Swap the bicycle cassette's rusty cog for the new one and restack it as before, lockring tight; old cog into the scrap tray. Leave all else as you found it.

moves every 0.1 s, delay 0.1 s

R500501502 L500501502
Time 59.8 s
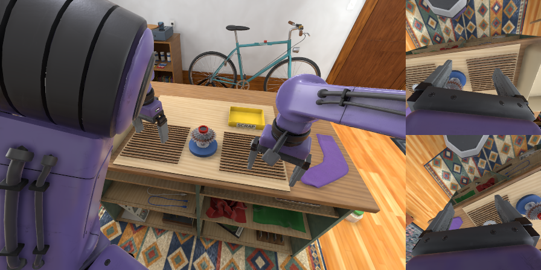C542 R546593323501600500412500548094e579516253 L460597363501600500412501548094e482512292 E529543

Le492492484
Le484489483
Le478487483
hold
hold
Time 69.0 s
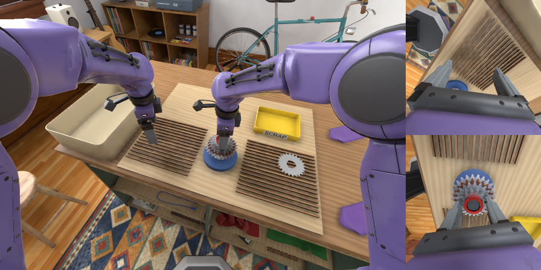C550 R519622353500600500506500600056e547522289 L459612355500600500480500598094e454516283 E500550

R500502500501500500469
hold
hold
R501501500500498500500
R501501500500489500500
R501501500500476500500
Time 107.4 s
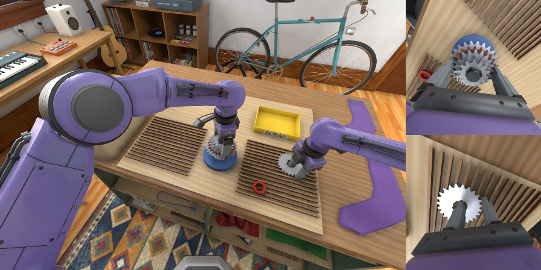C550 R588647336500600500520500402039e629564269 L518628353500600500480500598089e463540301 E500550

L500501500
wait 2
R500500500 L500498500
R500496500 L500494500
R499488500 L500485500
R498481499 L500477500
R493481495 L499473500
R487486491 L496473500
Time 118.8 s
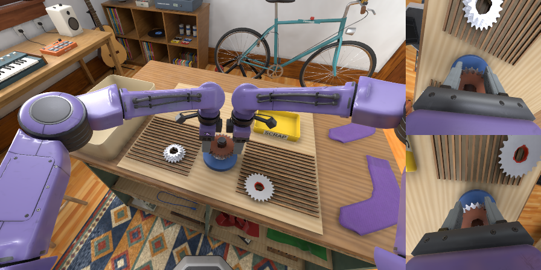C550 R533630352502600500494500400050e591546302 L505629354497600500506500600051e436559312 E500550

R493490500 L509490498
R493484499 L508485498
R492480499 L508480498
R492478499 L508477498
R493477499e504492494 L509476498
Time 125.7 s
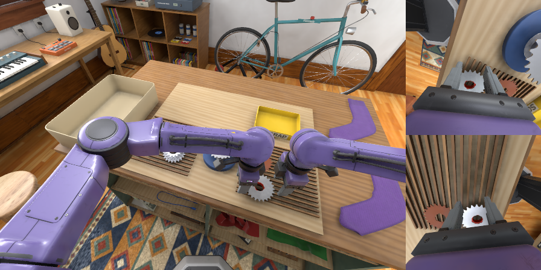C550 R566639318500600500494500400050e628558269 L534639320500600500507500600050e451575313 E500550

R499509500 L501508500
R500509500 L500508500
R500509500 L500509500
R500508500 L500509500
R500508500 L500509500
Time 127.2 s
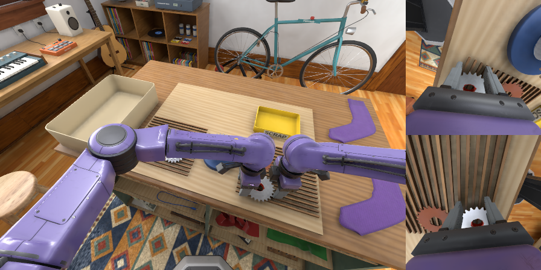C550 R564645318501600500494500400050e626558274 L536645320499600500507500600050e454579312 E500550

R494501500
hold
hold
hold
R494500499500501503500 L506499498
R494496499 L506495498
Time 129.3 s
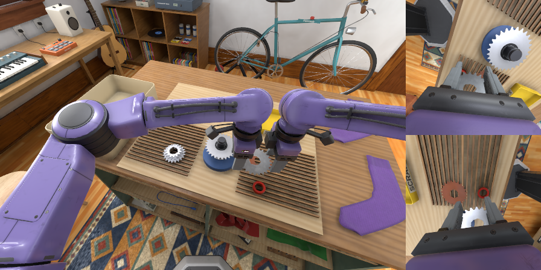C550 R554617329502600499493500400051e619544277 L526617331498600501507499600051e446564312 E500550

R456500539 L468500538
R456500539 L468500537
R458500537 L470500535e481504500
R462500534 L474500532e485506500
R468503528 L480504526
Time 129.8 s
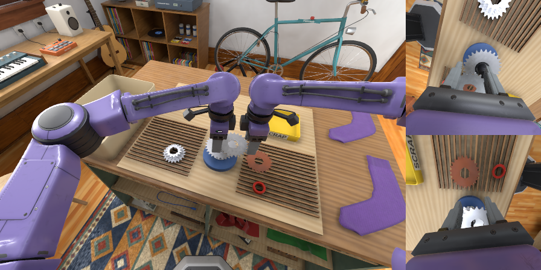C550 R539617345502600499493499400051e602540292 L511617347498600500507500600051e436566313 E500550

R474506521 L486507519
R482509513e487507511 L493509511
R487508507 L499509505
hold
hold
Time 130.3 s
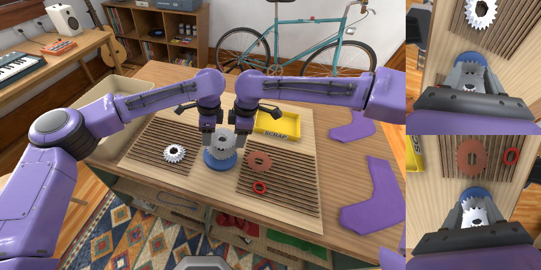C550 R533620352502600499493500400051e593542299 L505620354498600501507500600051e432569313 E500550

R494501500
hold
hold
hold
L507502498
R495502500 L507503497
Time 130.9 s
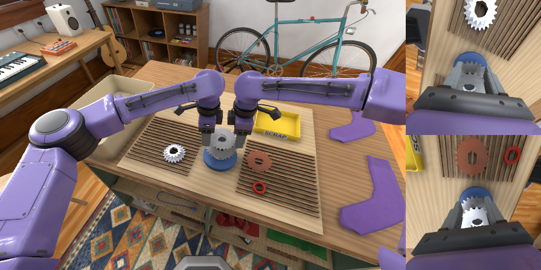C550 R532620352502600500493500400051e593543300 L504620354498600501507499600051e432569313 E500550

R495504500 L506505497
R494507500500500502500 L506507497
R494508500 L506509498
R494509500 L506509498
R494507499 L506508498
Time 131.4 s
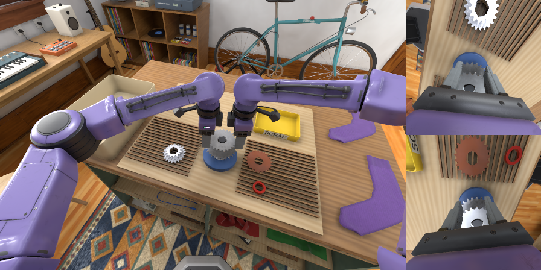C550 R532622352502600500493500400051e593544300 L504622354498600501507500600051e432570313 E500550

R494506499 L506506497
hold
hold
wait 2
R495501500 L507502498
R495503500 L507503498
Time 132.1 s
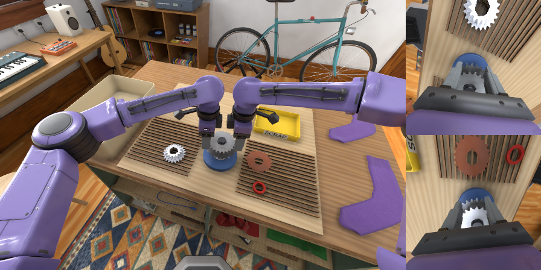C550 R532624352502600500493500400051e592544301 L504624354498600501507500600051e432571313 E500550

R495505500 L506505498
R494505500 L506506498
R494506500 L506507498
R494506500 L506507498
R494506499 L506507497
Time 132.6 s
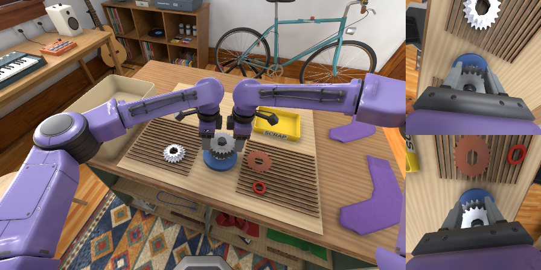C550 R532626352502600500493500400051e592545301 L504626354498600501507500600051e432572313 E500550

R494506499 L506507497
R494506499 L506507497
R494507500 L506506498e501505501
L506505498
R495504500
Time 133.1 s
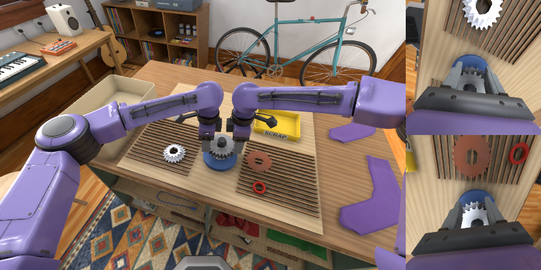C550 R532629352502600500493500400051e592546302 L504629354498600501507500600051e432573313 E500550

R495501500
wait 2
R496501500 L505501498
R498501499 L503501498
R501501499 L500501498
R505501499 L497501498
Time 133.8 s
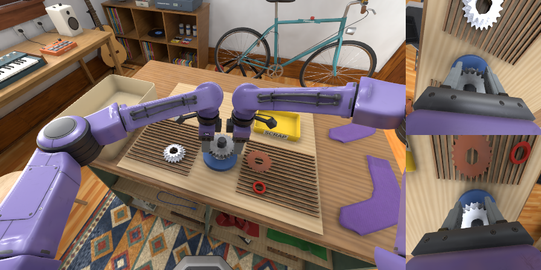C550 R532629352502600500493500400051e592546302 L504629354498600501507499600051e432574313 E500550

R506501499 L495501499
R507499500 L494500500
R505494500 L496495500
R504489500e507496495 L497489501
R506485497500498500500 L493484501500498500500
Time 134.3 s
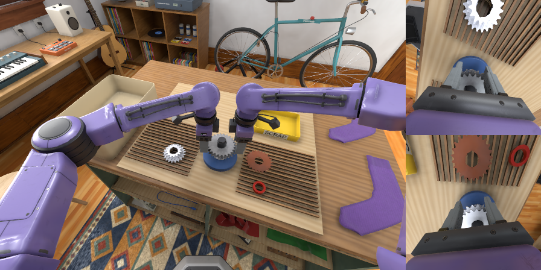C550 R534629352500600500493500400050e594546301 L503629353500600500507500600050e429574313 E500550

R513483493500495500500 L486483501500496500500
R527488486500491500500 L470488501500492500500e475491495
R540493479500487500500 L455494502500489500500e461495490
R549501474500484500500 L442499503499485500500e453497486
R550506474500483500500 L437503504499484500540e453498484
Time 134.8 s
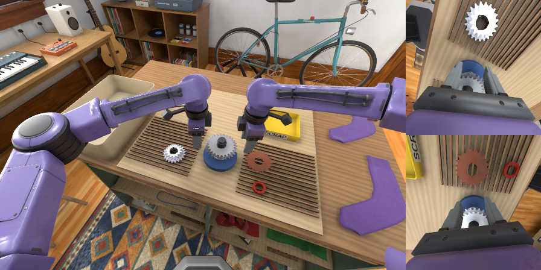C550 R542623348500600500501500400050e602545295 L494623354500600500499500600050e422571311 E500550

R541519479500486500500 L445511503499486500540e458502483
R529531485500491499500 L457522502500489500524e469508487
R516543492499495499500 L474535501e482513492
R507546497e503512502 L487541502e493517496
R502539499e499513507 L496537501
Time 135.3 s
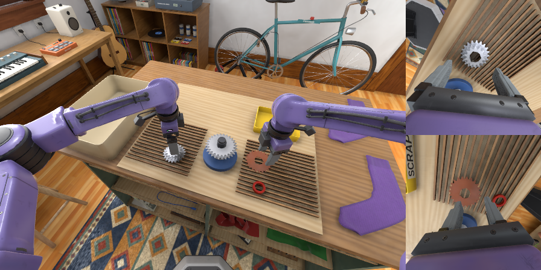C550 R557631340500600501519501402050e616552286 L474628355501600500481500598094e406574305 E500550

R501527500 L499525501
R500514500 L500514500
hold
R500503500
hold
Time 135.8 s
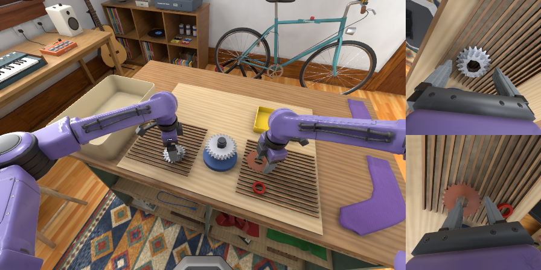C550 R557642340500600500520500402050e615556288 L473639355500600500481500598094e406578305 E500550

hold
R501504499500498500500 L501504500
R500508499500496500500 L501508500
R500514499 L501516500
R500518500 L500521500e501509500
R500516500 L500521500e503510501
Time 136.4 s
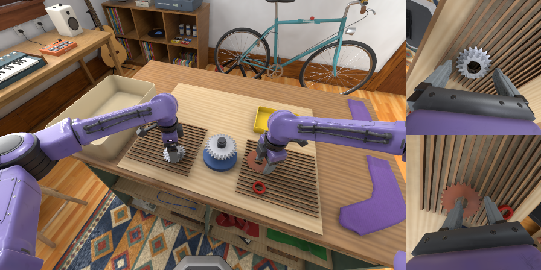C550 R558643340500600500523500403050e615557289 L473641355500600500481500598094e406579305 E500550

R500511500 L500517500e501507500
Le501504500
hold
hold
hold
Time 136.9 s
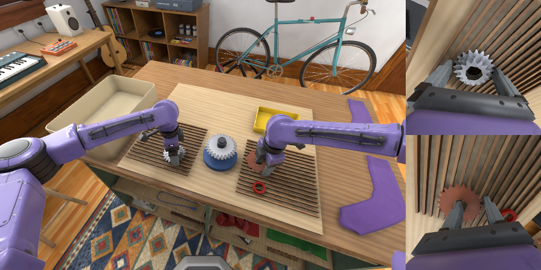C550 R558647340500600500523500403050e615558290 L473646355500600500481500598094e407583305 E500550

hold
R500504500500500500460 L500502500500500501460
R500504500500500500460 L500502500500500501460
R500504500500500500460 L500502500500500500460
R500504500500500500490 L500501501500500500490
R500504500500500500490 L500501501500500500490
R500504500500500500490 L500501501499500500490
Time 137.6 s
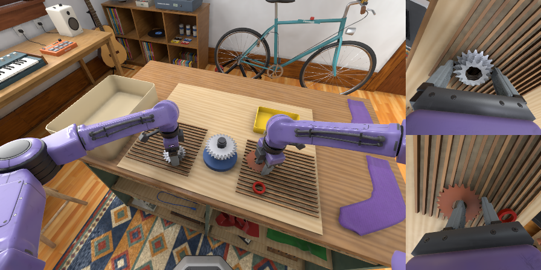C550 R558647340500600500523500403039e615558290 L473647355500600500481500598089e407583305 E500550

hold
hold
L501501500500500500500
hold
hold
hold
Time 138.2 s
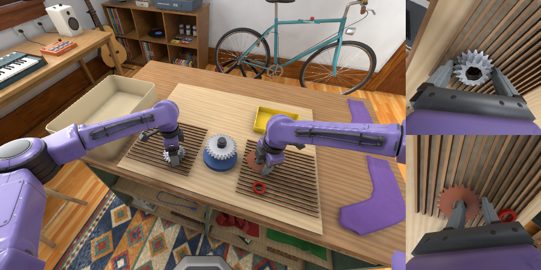C550 R558647340500600500523500403039e615558290 L473647355500600500481500598089e407583305 E500550

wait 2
R500500500 L500498501
R500495500 L500493501
R501486500 L500484501
R501477500 L501476500
R501474501 L500467499
R503476504 L500462499e499480501
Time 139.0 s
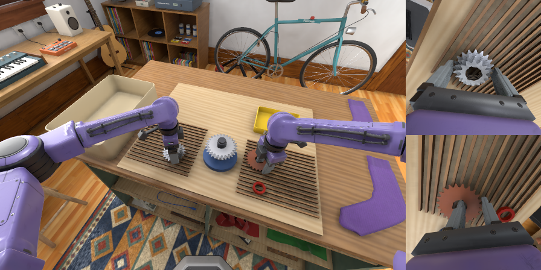C550 R558643339500600500523500403039e616556288 L473642355500600500481500598089e406580305 E500550

R507483511 L500459500e498480500
R512491519e502501498 L501459500
R519497528 L503460500
R524500536 L507462500
R529500543 L514468500
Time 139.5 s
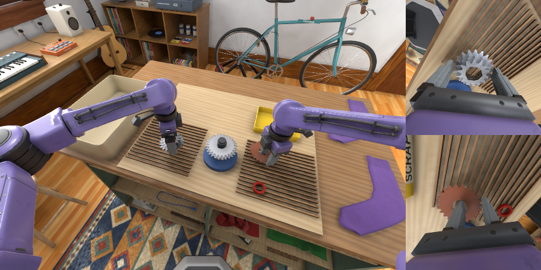C550 R561636345500600500523500403039e616555288 L473626355500600500481500598089e406573305 E500550

R531501547 L522475499
R532501550 L533485498
R533501551 L542492498e532491512
R534501551 L550497498e539494513
R533501550 L556500497e545496513
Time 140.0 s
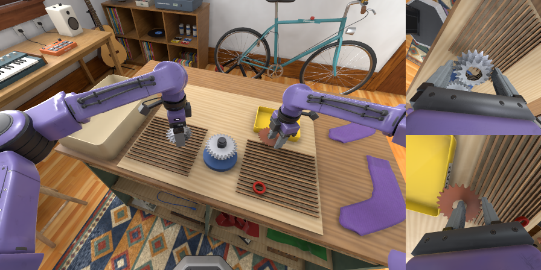C550 R573636364500600499523499403039e611558293 L483616355500600500481500598089e414566308 E500550

R532501548 L559501496e548496511
R530500546 L559501496e551496509
R526501540 L555501497e548495505
R521501532 L548501497e544497503
R514503522 L539503498e537499501
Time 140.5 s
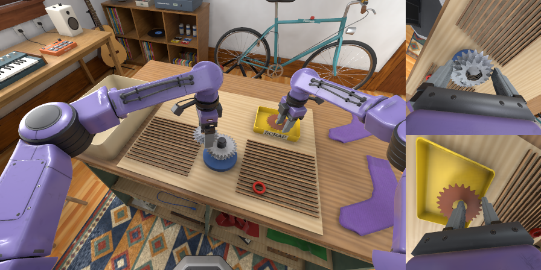C550 R586636383500600499523499403039e600564303 L506615353499600499481501598089e433565312 E500550

R509503514 L529506498
R504503507501500500500 L519509498
L510511499
hold
L501505500
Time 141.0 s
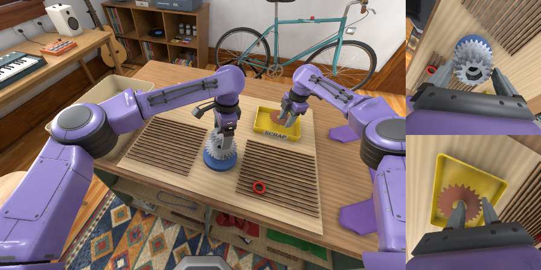C550 R590637389500600500523500403039e594569307 L518618353500600499481500598089e444566313 E500550

L500502500500499500500
hold
hold
hold
L500500499
L500501499501501500500
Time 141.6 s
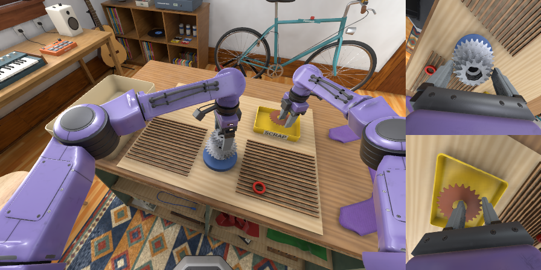C550 R590637389500600500523500403039e594569307 L518619353500600499480501598089e445566313 E500550

L500503499
L500504499501501499500
L500504499
L500504499
L500505500
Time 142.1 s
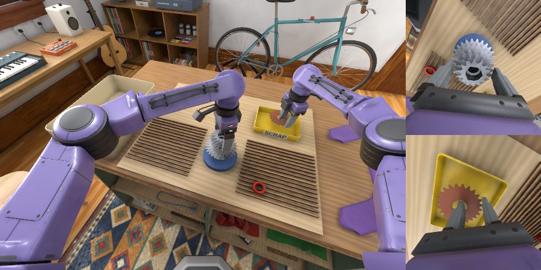C550 R590637389500600500523500403039e594569307 L518620353500600500481500598089e444567313 E500550

L500506500
L500507500
L500507499
L499507499
L499507499
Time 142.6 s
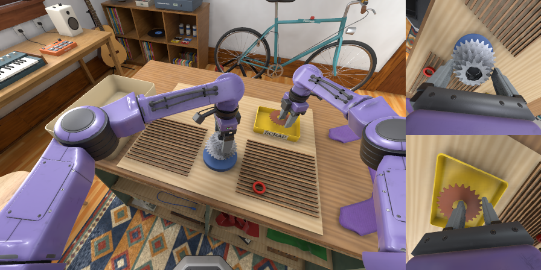C550 R590637389500600500523500403039e594569307 L519622353500600500481500598089e444568313 E500550

L500507500
L500507500e502504501
L500507500
L500507500
L500507500
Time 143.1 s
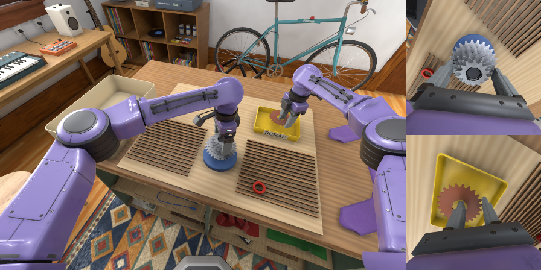C550 R590637389500600500523500403039e594569307 L518625353500600500481500598089e444570313 E500550

L500506500
L500506499
L500505499
hold
hold
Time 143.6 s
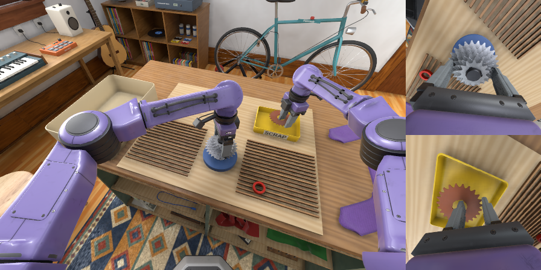C550 R590637389500600500523500403039e594569307 L518628353500600500481500598089e444571313 E500550

hold
hold
R501504499 L500501500500500501510
R501508497
R502516497
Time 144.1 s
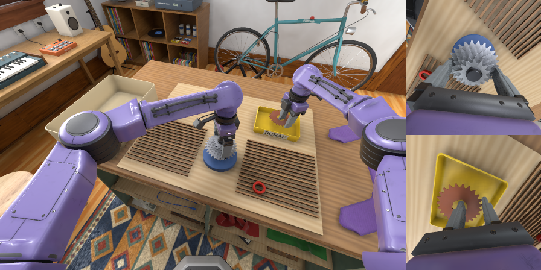C550 R590638389500600500523500403039e594569307 L518628353500600500481500598094e444571313 E500550

R501522498 L500500500500500500500
R501525500 L500495500
R500523501 L499486500
R500517501 L498473500
R500511500 L496463500e496480498
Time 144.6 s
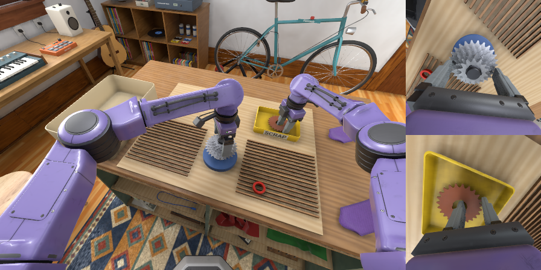C550 R591646389500600500523500403039e594572307 L518625353500600500481500598094e444570313 E500550

L486464500
R500503499500500500511 L473472500
R499501500 L458485501
L447494502e453495496
L442499503e448501493
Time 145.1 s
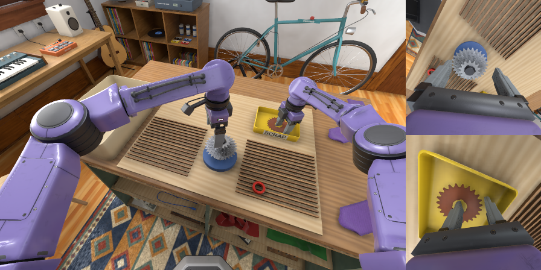C550 R591648389500600500523500403050e593574307 L509613353500600501481499598094e437564313 E500550

R500500500 L440501503e448501490
R501494500 L440501503e451501488
R501486500 L439502502e452501485
R500475500 L439502502e454503483
R499467498 L440502502e457501481
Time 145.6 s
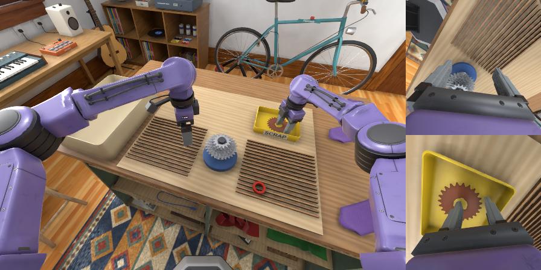C550 R591645389500600500523500403050e593573307 L484613354500600501481499598094e416564309 E500550

R494470491500501500500 L443502502e462502481
R489479481500502500500 L447501502e466503481
R481490465500504500500e534476476 L460501501e475501486
R473497452500505500500e539477470 L474501501
R467500442500506500500 L488501500
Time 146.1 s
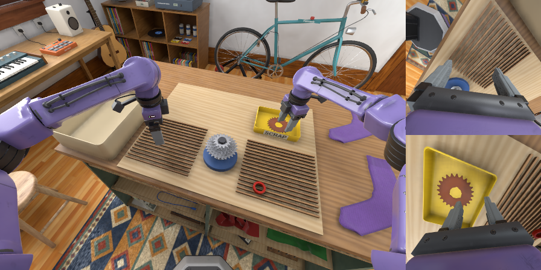C550 R587635382500600500520500402050e601564302 L463613355501600501481500598094e400567301 E500550

R464501437500506500500
R462502435499507501500
R461502434499507501510e523486472
R461502434499507501500e519489475
R462502434499507500500e515489478
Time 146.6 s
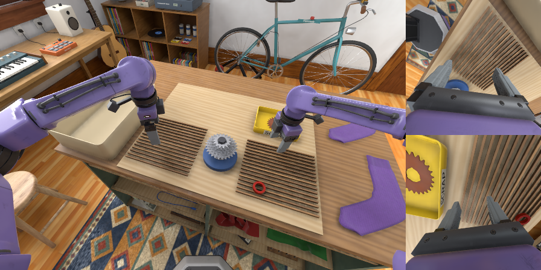C550 R572635356500600501511501401060e614556290 L461613355500600500481500598094e398567300 E500550

R462502434499507500500e511490482
R463502434498507500500e508490485 L500501500
R464502438499506501500e505491489
R467503443499506501500e501490493
R474507456e499493498
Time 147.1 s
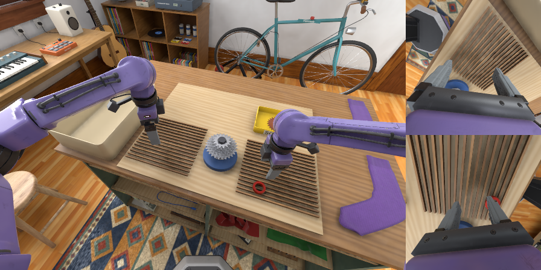C550 R556635330500600501502501400060e619552282 L461613355500600500481500598094e398567300 E500550

R483513469499503500500e497497502
R491517483
R496518493499501500500
R499513498
hold
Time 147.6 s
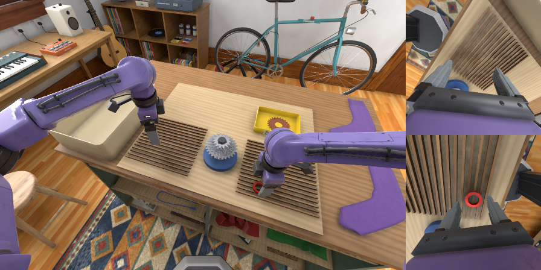C550 R550640319500600500498500400060e618552283 L461613355500600500481500598094e398567300 E500550

hold
hold
hold
R501505500
R501509500
R501514500
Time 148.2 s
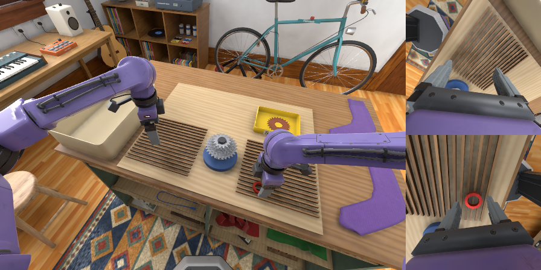C550 R550641319500600500498500400060e618552284 L461613355500600500481500598094e398567300 E500550

R500517500
R500515500
R500510500
hold
hold
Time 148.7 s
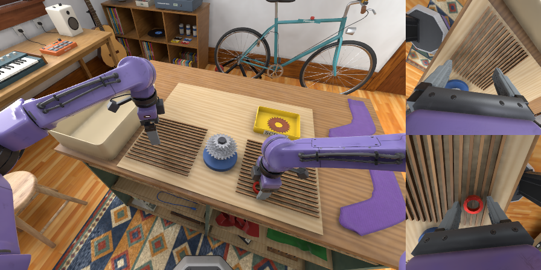C550 R550646319500600500498500400060e617554286 L461613355500600500481500598094e398567300 E500550

hold
R500502500500500500465
hold
hold
hold
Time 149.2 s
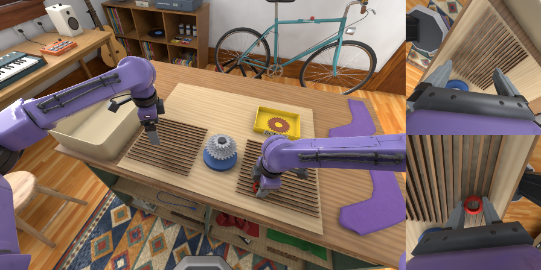C550 R550646319500600500498500400041e617554286 L461613355500600501481500598094e398567300 E500550

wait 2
R500501501
R500496500
R500489500
R500477500e506491489
R501465500e507488485
R500455500e507484482
R500451500e504481482
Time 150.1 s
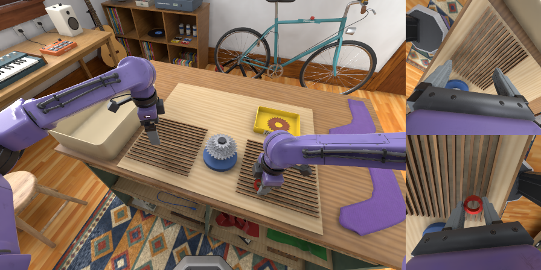C550 R550640319500600500498500400041e618552283 L461613355500600500481500598094e398567300 E500550

R498450502500497500500e502481484
R496452505499492500500e499482489
R491461511499482500500
R485472518499470500500
R477485526500456500500
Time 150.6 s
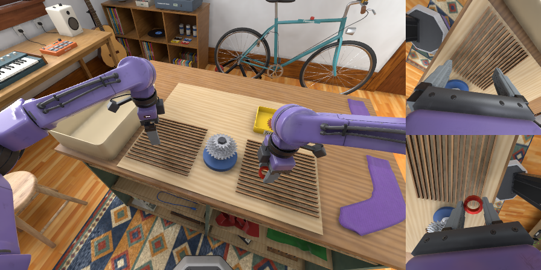C550 R549619320500600500506500400041e619545278 L461613355500600501481500598094e398567300 E500550

R470494532500444500500e474502533
R466499536501436500500e471509537
R464501538501432500500e469514538
R463502540501431501500e467517537
R463502540501431501500e466519535
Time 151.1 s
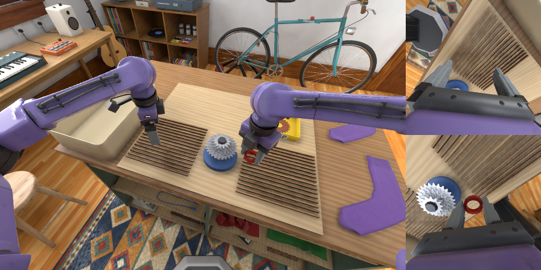C550 R538615333501600499574499433041e608546291 L461613355500600501481499598094e398567300 E500550

R464502539501432501500e465521532
R466502537501435501500e466521528
R471503532501444501500e469520523
R477505526501455501500e474518518
R485510517501470500500
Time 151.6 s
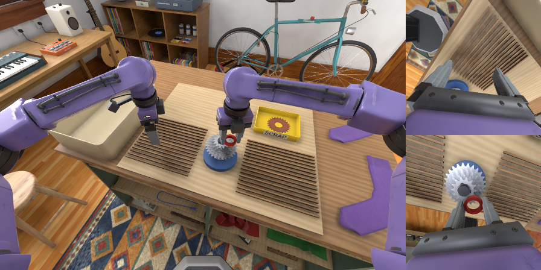C550 R523615348500600499598500521041e594555304 L461613355500600501481499598094e398567300 E500550

R492513510501482500500
R497512505
hold
hold
hold
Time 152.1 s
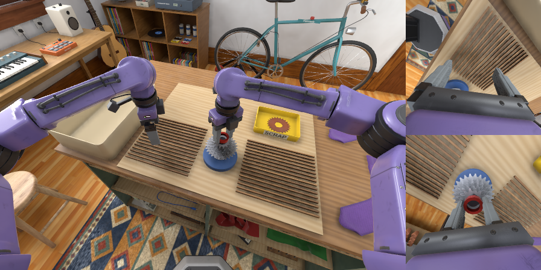C550 R519619353500600500588500547041e589560308 L461613355500600500481500598094e398567300 E500550

hold
R500502500
R499502501
R499504502
R499506502
R500507501
R501507500
